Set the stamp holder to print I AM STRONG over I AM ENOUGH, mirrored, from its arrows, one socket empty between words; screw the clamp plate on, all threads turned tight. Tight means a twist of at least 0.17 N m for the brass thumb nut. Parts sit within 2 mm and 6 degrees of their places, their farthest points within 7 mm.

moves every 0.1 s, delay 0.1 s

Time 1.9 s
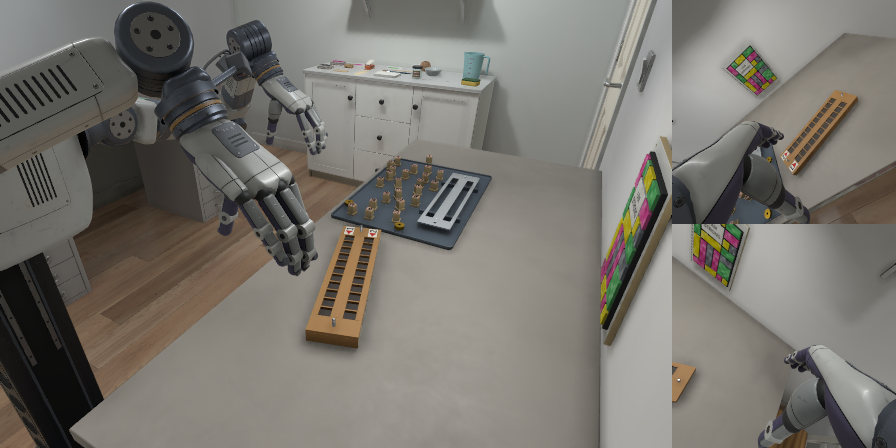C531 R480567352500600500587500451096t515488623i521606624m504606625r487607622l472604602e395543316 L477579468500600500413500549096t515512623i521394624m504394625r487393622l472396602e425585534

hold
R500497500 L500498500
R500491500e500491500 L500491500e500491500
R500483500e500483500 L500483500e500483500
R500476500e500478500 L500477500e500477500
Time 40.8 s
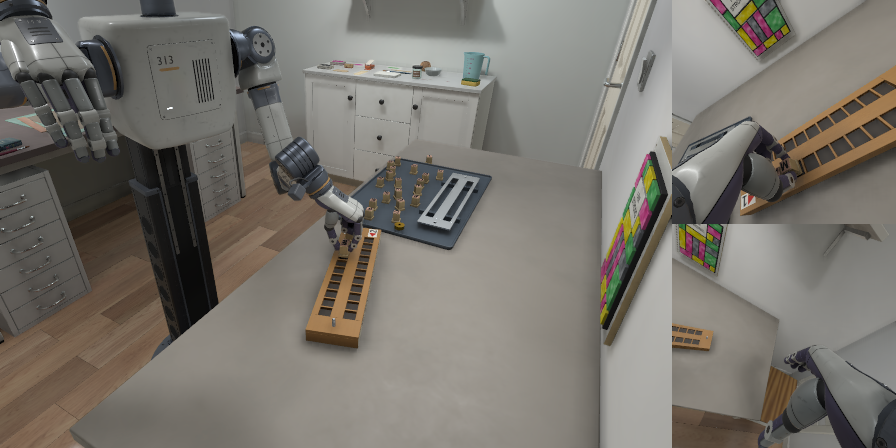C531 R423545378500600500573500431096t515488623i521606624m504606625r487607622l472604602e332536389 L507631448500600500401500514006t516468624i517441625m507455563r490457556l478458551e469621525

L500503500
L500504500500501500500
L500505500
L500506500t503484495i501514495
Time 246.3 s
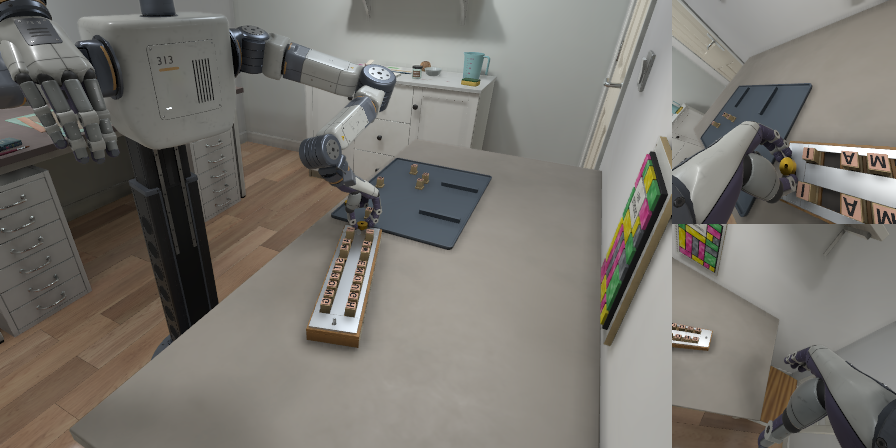C531 R423545378500600500573500431096t515488623i521606624m504606625r487607622l472604602e332536389 L518632474500600500415500447022t515471625i524434625m506433626r490460565l478461559e526566535

L500500501500512500500t500500499i500505500m500500499e502493504
L499500500500531500500t500498499i500501500m500502499
L500500500500546500500t500492498i499502499m500504499r500500499l501500499e508480530
L500500501500554500500t500487497i499503499m500506499r500500497l501500497
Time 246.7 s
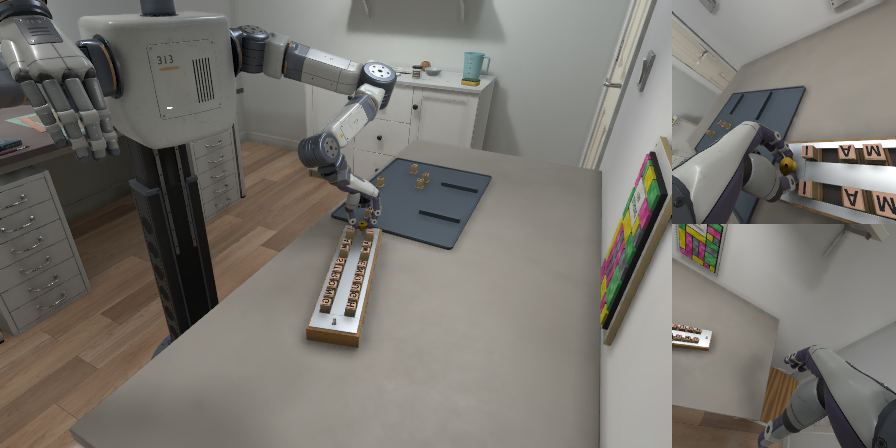C531 R423545378500600500573500431096t515488623i521606624m504606625r487607622l472604602e332536389 L518632474500600500402500482020t516470624i524436625m506435625r490459566l479461560e528561541

L500499501500554500500t500484496i499506498m500507498e505478546
L500499501499547500500t500489497i500504499m500505498
L500499501499530500500t500497499i500501499m500502499r500500501l500500501
Lt500502500i500499500m500499500r500500502l500500502
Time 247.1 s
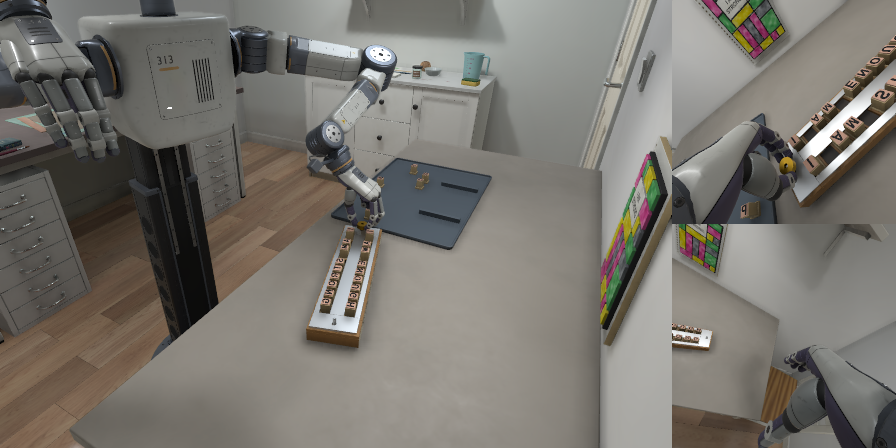C531 R423545378500600500573500431096t515488623i521606624m504606625r487607622l472604602e332536389 L517632475500600500411500545019t517469624i524435625m506435626r490460563l479461557e529555557

L501500499500493500500t499504500i499497500m500497500
L500500499500479500500t499505500i500496500m500496500e501506480
L500500499500462500500
L500500499500448500500t499501500i500499500m500499500e497519455
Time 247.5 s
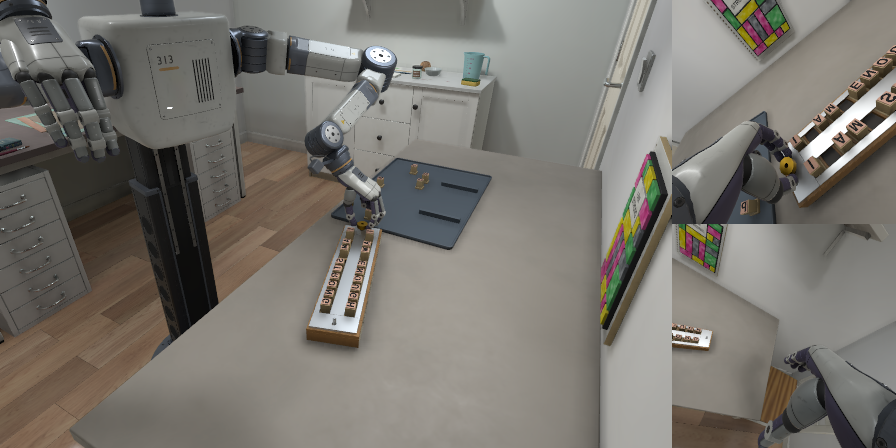C531 R423545378500600500573500431096t515488623i521606624m504606625r487607622l472604602e332536389 L518631474500600500402500518028t516474624i524431625m506431626r490460565l479461559e529557550

L500501499500441500500t499500500m500501500r500500501
L500500499501443500500t499494500i500504500m500506500l500500501e492521461
L499500500501464500500t500495500i500504500
Lt500495500i500504500m500506500
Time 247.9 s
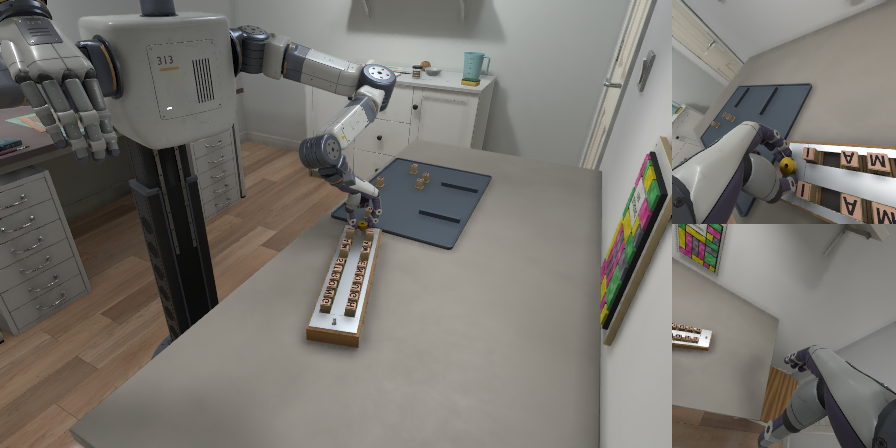C531 R423545378500600500573500431096t515488623i521606624m504606625r487607622l472604602e332536389 L518631474500600500415500448022t515471624i524434625m507433626r490460566l478461560e527565535

L500500501500512500500t500496500i500504500m500501499
L500500501500531500500t500497499i500501500m500504498
L500500501500546500500t500491497i499503499m499506497r500500498l501500498e507481529
L500500501500554500500t500486495i499505498m499508497r500500497
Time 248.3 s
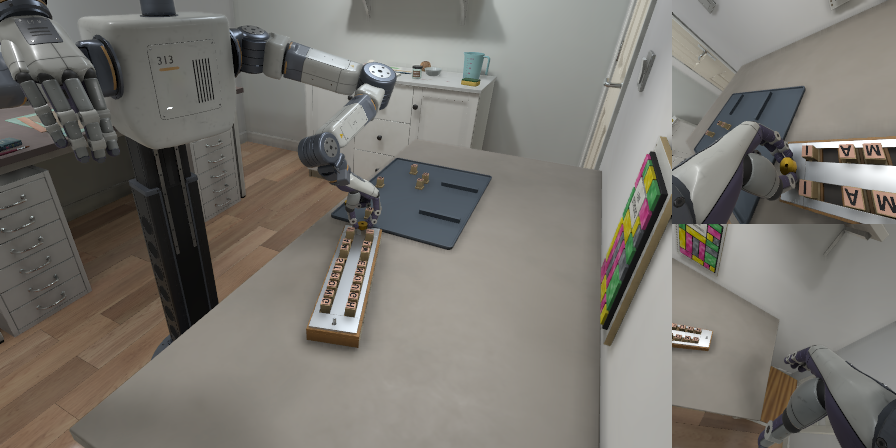C531 R423545378500600500573500431096t515488623i521606624m504606625r487607622l472604602e332536389 L518632474500600500402500483020t516470624i524436625m506435625r490460566l479461559e528561541

L500500501500554500500r500500497l501500497e504479545
L500500501500547500500t500490497i500504499m500505498
L500499501500530500500t500497500i500501500m500502500r500500501l500500501
L500499500499510500500t500502500i500499500m500499500r500500502
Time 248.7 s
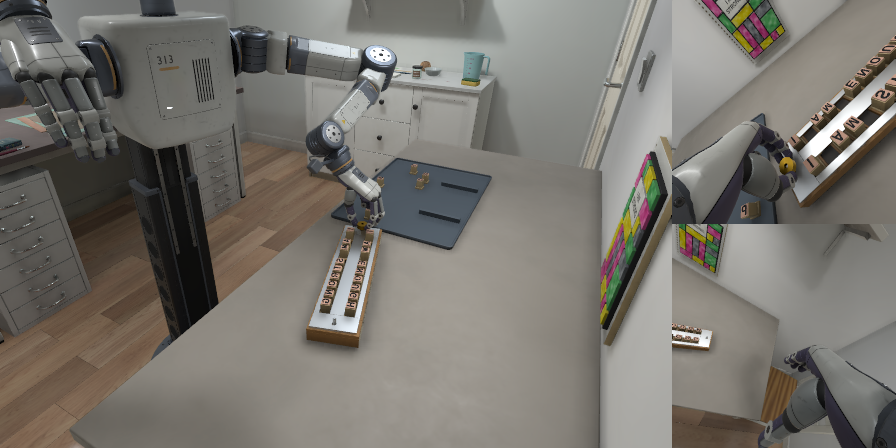C531 R423545378500600500573500431096t515488623i521606624m504606625r487607622l472604602e332536389 L518632475500600501411500545019t517469624i524435625m506435626r490460563l479461557e529555557

L500500499499493500500t499504500i500497500m500497500
L500500500500479500500t499505500i500495500m500495500e501506481
L500500499500462500500m500496500
L501500499500448500500t499501500i499500500m500499500e497518455
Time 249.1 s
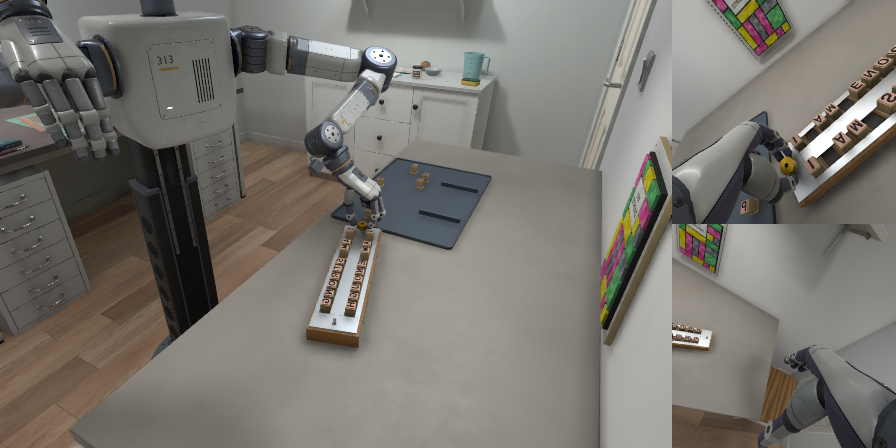C531 R423545378500600500573500431096t515488623i521606624m504606625r487607622l472604602e332536389 L518631475500600499402500517029t516474624i524431625m506430626r490460565l479461559e529558550

L500501499500442500500t499500500i500501500m500501500r500500501l500500501
L499500499501444500500t499495500i500505500m500506500e492521461
L499500500501463500500r500500501
L500500500501487500500t500495500i500505500m501506499
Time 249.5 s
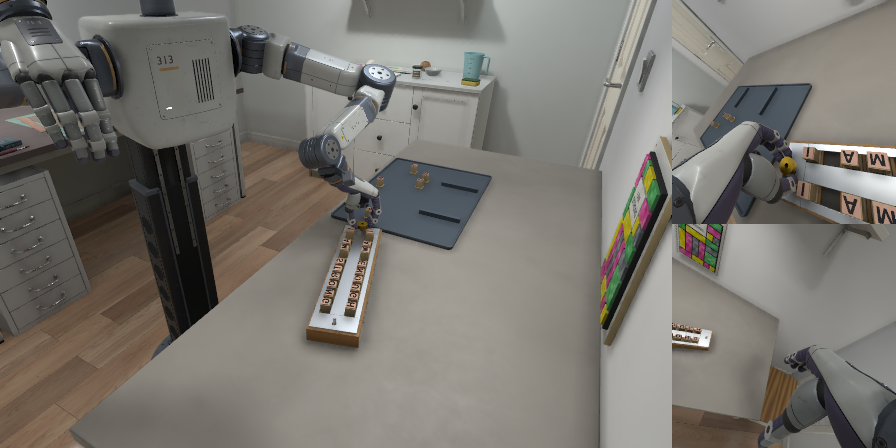C531 R423545378500600500573500431096t515488623i521606624m504606625r487607622l472604602e332536389 L518632474500600500415500447022t515471624i524434625m506433626r490460566l478461559e527565535

L500500501500512500500t500496500i500499500m500501499
L500500500500531500500t500497499i500501500m500503499
L500500500500546500500t500492498i499504499m500505498r500500498l500500498e507481529
L500500501500554500500t500487496i499507498m500508497r500500497l501500497
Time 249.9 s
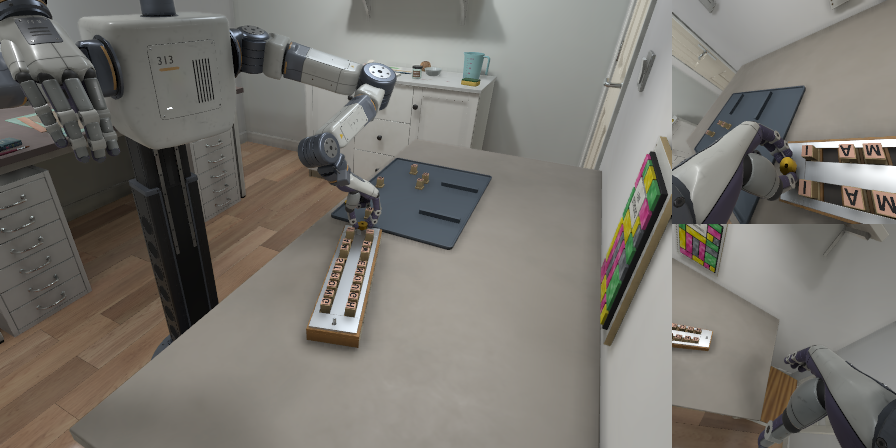C531 R423545378500600500573500431096t515488623i521606624m504606625r487607622l472604602e332536389 L518632474500600500401500483020t516470624i524435625m506435626r490460565l478461559e528561541

L500500501500553500500t500487496i499506498m500508497r500500497e505477544
L500499501500546500500t500486495i499506498m500509497r500500497l501499497
L500499501499528500500r500500497
L500499500499511500500t499487496r500500497l500500498
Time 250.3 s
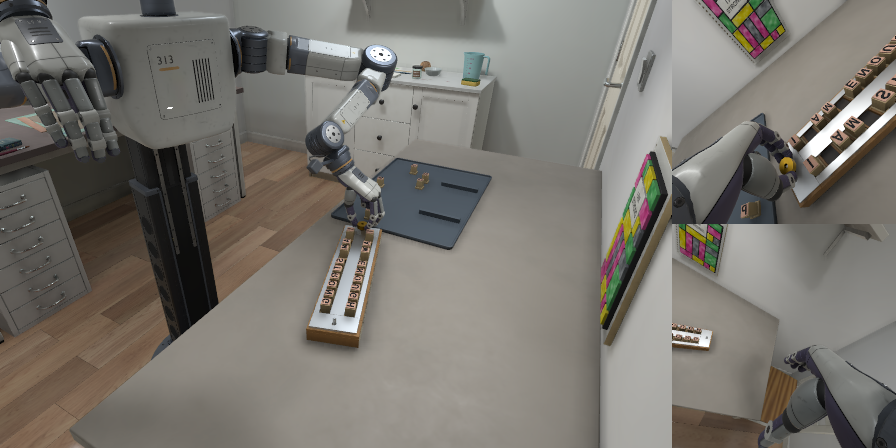C531 R423545378500600500573500431096t515488623i521606624m504606625r487607622l472604602e332536389 L518632475500600500411500545018t517469624i524436625m506435625r490460561l479460555e529554556

Lr500500497l500500498
L500499500t498489497i499505499m499507498l500500498
Lt498491498i500504499m500506498r500499497l500499498
Lm500506498l500499498
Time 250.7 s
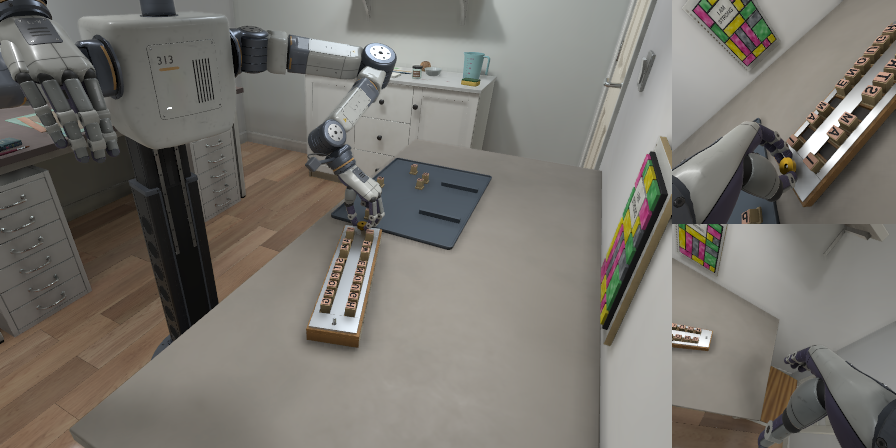C531 R423545378500600500573500431096t515488623i521606624m504606625r487607622l472604602e332536389 L518632474500600500411500546018t516469624i524436625m506435626r490460558l479460553e529554557

L500500500500501500500t499495499i500502500m500503499r500500499l500500499
Lt500500499i499500500m499500500r500501502l500501501
L500500501500496500500t500502500i499498500m500498500
L500500501500486500500t500504500i500496500m500496500r500500501
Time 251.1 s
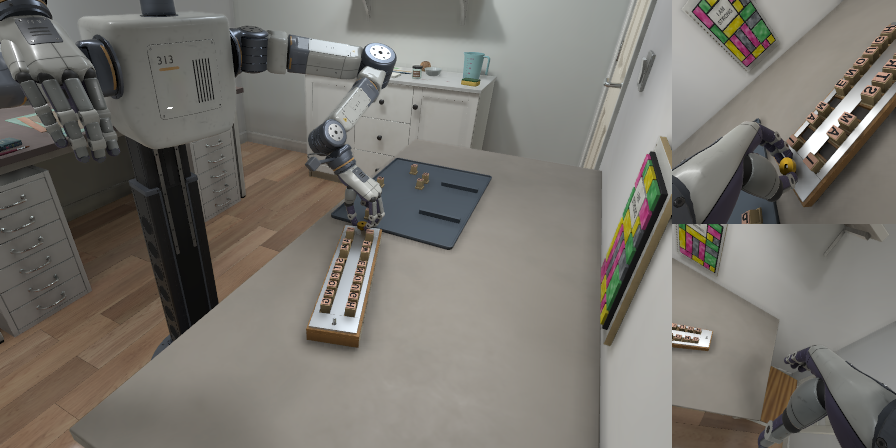C531 R423545378500600500573500431096t515488623i521606624m504606625r487607622l472604602e332536389 L518632475500600500411500545021t516471624i523435625m506434626r490460559l478460553e529554557

L500500500500470500500t500504500i500495500m500496500e501509473
L501500499500454500500
L500500498500444500500t500501500i500501500m500500499r500500501l501500501e496520454
L499501499501440500500i500501500r500500502l501501502
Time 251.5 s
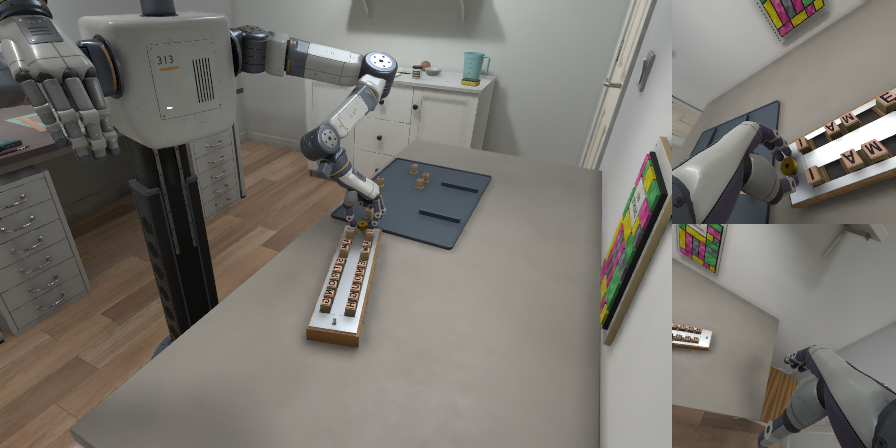C531 R423545378500600500573500431096t515488623i521606624m504606625r487607622l472604602e332536389 L518632475500600499401500486029t516474624i523431625m506430626r490460559l478460553e529561543

L499500499501452500500t499495500i500505500m500506500r500500507l501501506
L499500500501475500500i500505500m500505500
L500500501500501500500i500505500m500505500l500500504
L500500501500522500500t500496500i500500499m500500499e504490511
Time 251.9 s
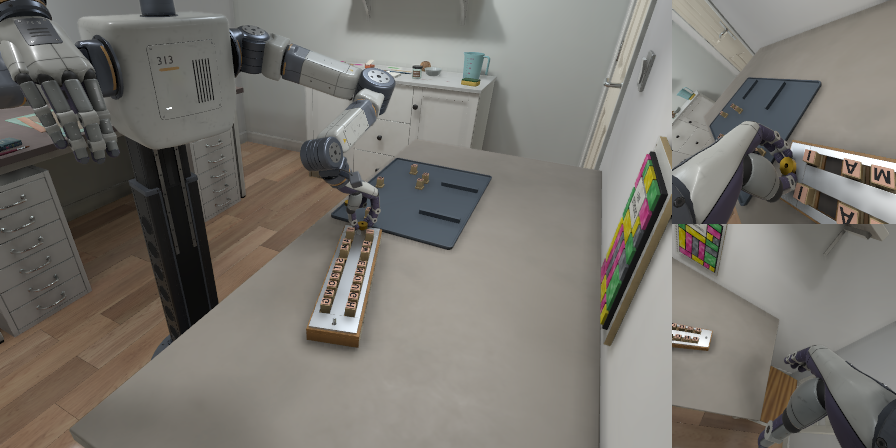C531 R423545378500600500573500431096t515488623i521606624m504606625r487607622l472604602e332536389 L518632474500600500414500448021t515471624i524435626m506434626r491460565l479461559e526566535

L500500501500539500500t500496499i500503499m500503499
L500500500500551500500t500491497i499506498m500505498r500500498l500499498e507479534
L500500501500555500500t500487495i499508498m500508497r500500497l501500497
L500499501500552500500t500487496l501500497e503478544
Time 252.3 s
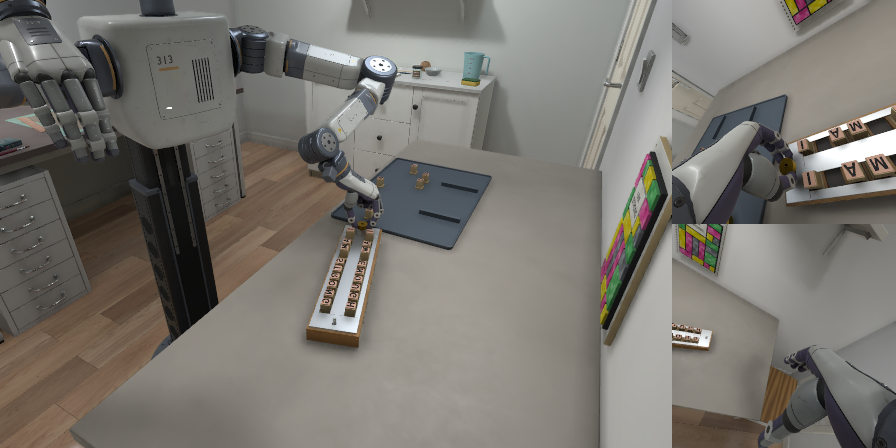C531 R423545378500600500573500431096t515488623i521606624m504606625r487607622l472604602e332536389 L518632474500600500401500513018t516469624i524437625m506435625r491460564l479461558e529558548

L500499501499539500500t500494498i500503499m500503499r500500499l501500500
L500499501499519500500t500501500i500499500m500499500r500500502l500500502
L500499500500501500500t499503500i500497500m500497500
L500499499500486500500t499505500i500496500m500495500
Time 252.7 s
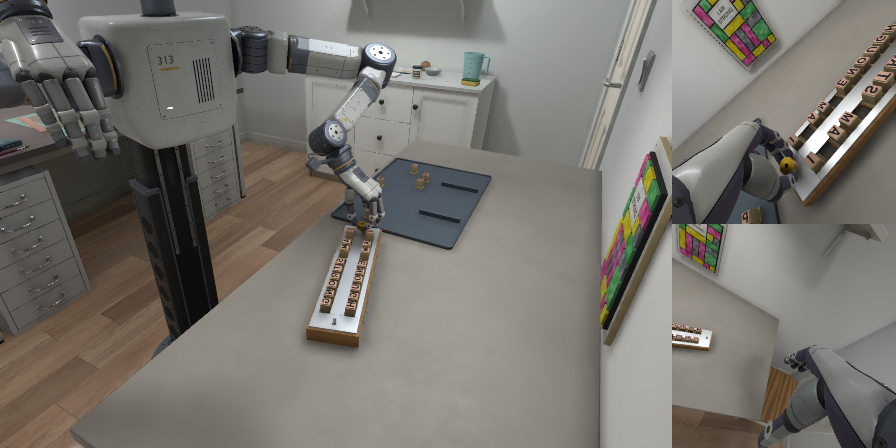C531 R423545378500600500573500431096t515488623i521606624m504606625r487607622l472604602e332536389 L518632475500600500411500545022t517471624i524435625m506434625r491460565l479461558e529554557

L500500499500470500500i500496500
L500501500500454500500t499503500e499516460
L500501499500444500500t499500500i499500500m500501500r500500501
L500500498500440500500l500500501e492522455
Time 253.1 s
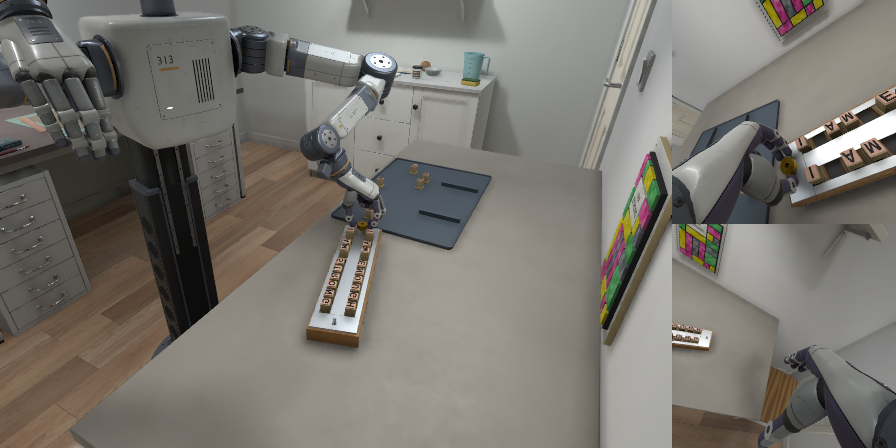C531 R423545378500600500573500431096t515488623i521606624m504606625r487607622l472604602e332536389 L518632475500600499401500486029t516475624i524431625m506430625r491460565l479461559e529561543

L499500499501452500500t499496500i500504500m500505500
L500499500501475500500
L500500501500500500500i500504500m500505500
L500500501500522500500t500497501i500499500m500499500
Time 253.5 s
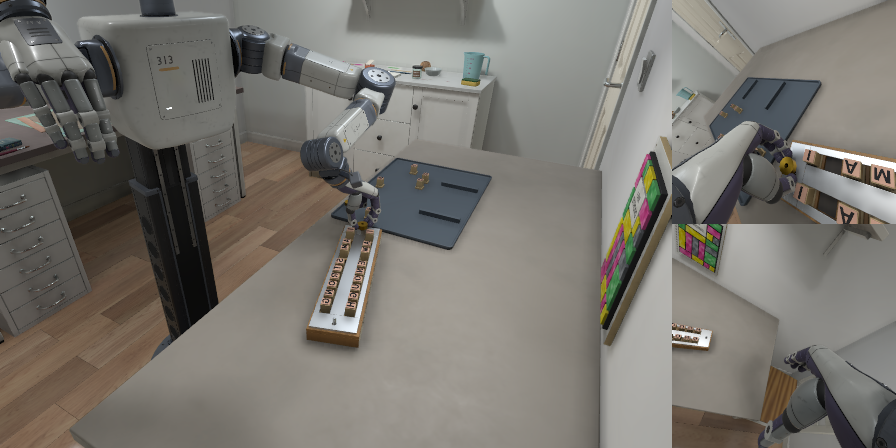C531 R423545378500600500573500431096t515488623i521606624m504606625r487607622l472604602e332536389 L518632474500600500414500448022t515471624i524434625m506434625r491460566l479461560e527566535

L500500501500539500500e506484522
L500500500500551500500t500499500i500501500m500502500
L500500501500554500500t500494498i499505500m500506499r499500498l500500499e506477543
L500500502500552500500t500489496i499507498m500508497r500500497l500500497
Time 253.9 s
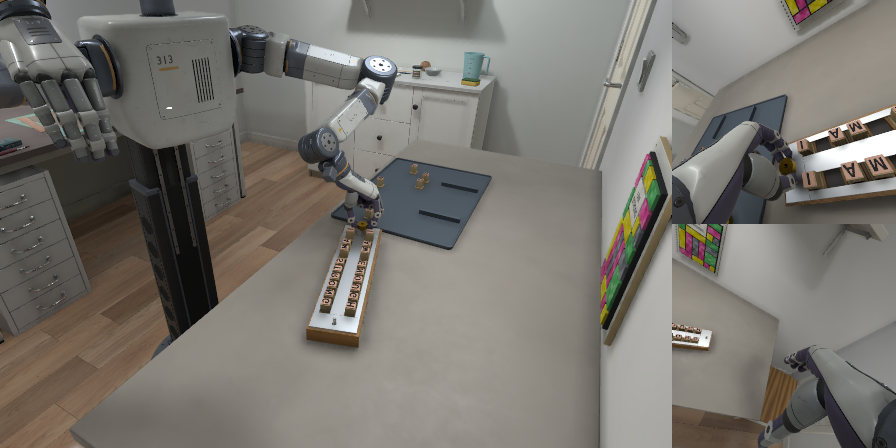C531 R423545378500600500573500431096t515488623i521606624m504606625r487607622l472604602e332536389 L518632474500600500401500512021t516471625i524435625m506435626r490460566l479461559e529558548

L500499501499540500500t500490497m500505498r500500498l501500498
L500500500499520500500t500497499i500501499m500500499r500499500l501500500
L500499500500501500500t499504500i500497500m500495500r500500502l500500502
L500499500500486500500t498507500i500495500m501494500
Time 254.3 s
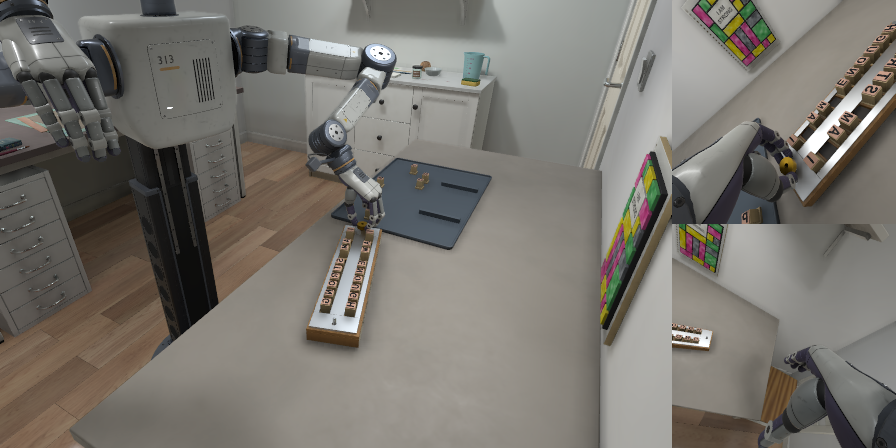C531 R423545378500600500573500431096t515488623i521606624m504606625r487607622l472604602e332536389 L518632475500600500411500545022t516471624i524434625m506434625r490460564l479461558e529555557

L500500499500470500500t499507500m501495500r500500502e501509473
L500501499500454500500t499504500
L500501499500444500500t500499500i500501500m500501500e496520453
L500500499500440500500
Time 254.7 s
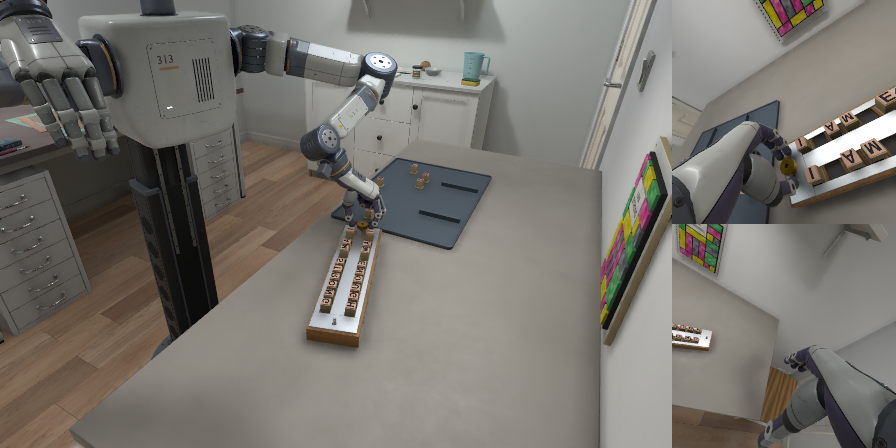C531 R423545378500600500573500431096t515488623i521606624m504606625r487607622l472604602e332536389 L518632475499600499401499487032t515477624i524430625m507430625r490460566l479461559e528561543

L500499499501452500500t500495500i500504500m500504500
L499500500501475500500m500504500
L499500501500500500500t500496500i500504500m500504500
L500500501500522500500t500497500i500504500m500504500e504489510
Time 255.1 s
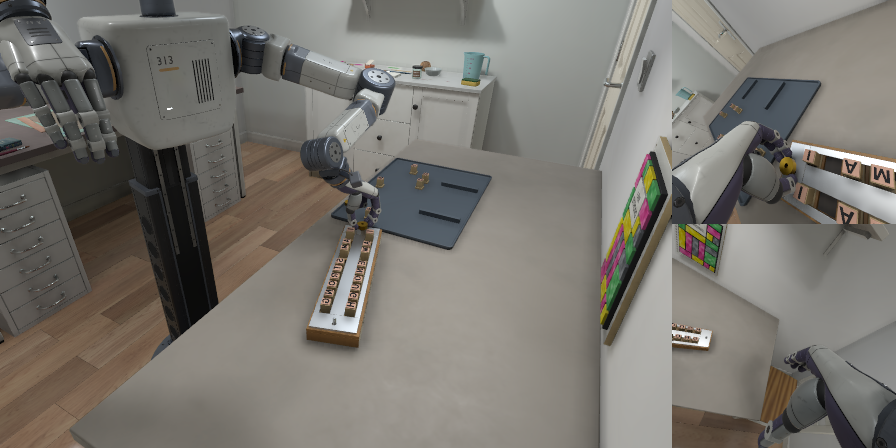C531 R423545378500600500573500431096t515488623i521606624m504606625r487607622l472604602e332536389 L518632474500600499414500448023t515472624i524434625m507434625r490460566l479461559e526566535

L500500501500539500500t500497500i500499500m500499500
L500500500500551500500t500499500i499500500m499500500e507478533
L500500500500554500500t500493498i499503499m500503499r500500498l500500499
L500500501500551500500t501489497i499507499m500507498r500500497l501500497
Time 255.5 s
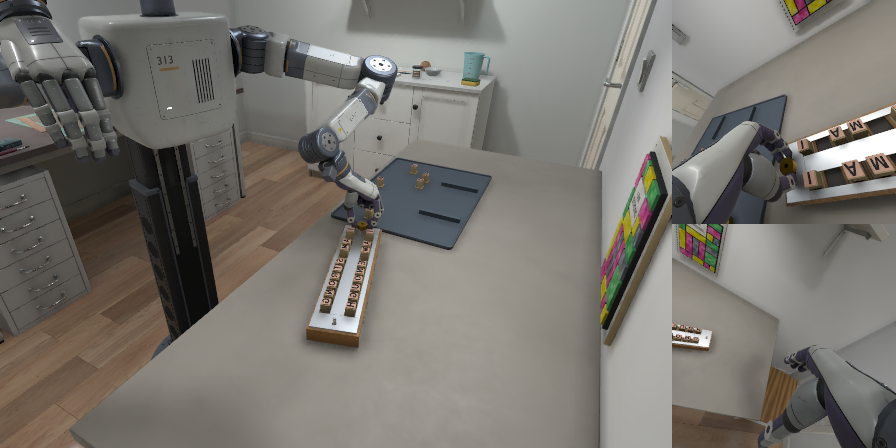C531 R423545378500600500573500431096t515488623i521606624m504606625r487607622l472604602e332536389 L518632474500600500401500514021t516470624i523435625m506434625r490460566l479461559e529558548

L500499501500537500500t500488496i499506498e500486534
L500499501499518500500t499488496i499506498m500507497r500500497l501499497
L500500500499505500500m500508497r500500497
Lr500500497l500500498
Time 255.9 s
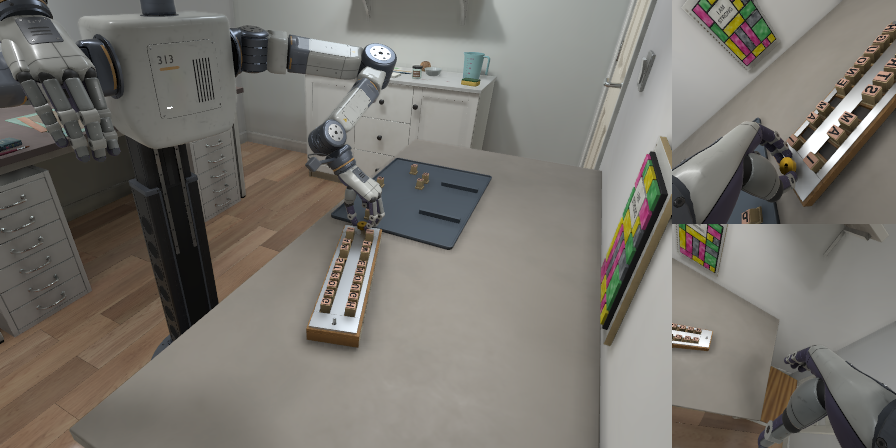C531 R423545378500600500573500431096t515488623i521606624m504606625r487607622l472604602e332536389 L518632475500600500412500547018t517469624i523436625m507435625r491460562l479460556e529554557

L500499500t498490497i500505499m499506498r500500497l500500498
Lt498492498i500503499m499505498l500500498
Lr500499497l500499498
Ll500499498
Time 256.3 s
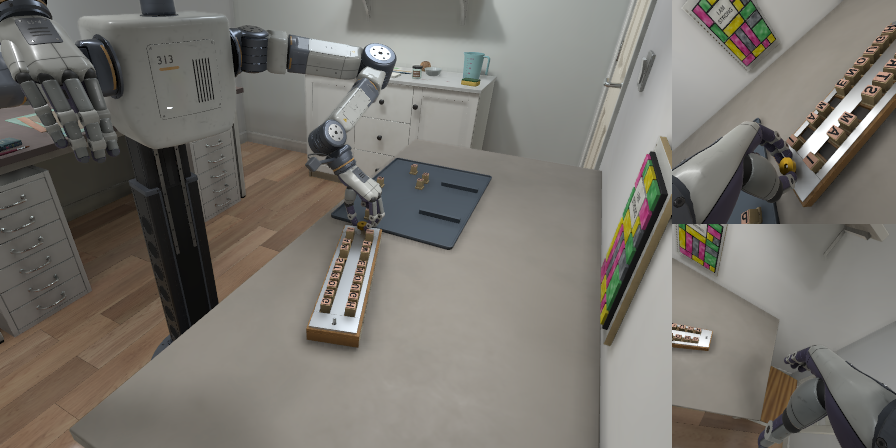C531 R423545378500600500573500431096t515488623i521606624m504606625r487607622l472604602e332536389 L518632475500600500411500546019t516470624i524436625m506435625r491460559l479460553e529555557

hold
Lr499499499l500499499
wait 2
L500499501500501500500t499496499i500502500m500503499
L500499501500500500500t500499500i500500501m500501500r501500500
L500499501500491500500t500502500i500498500m500498500
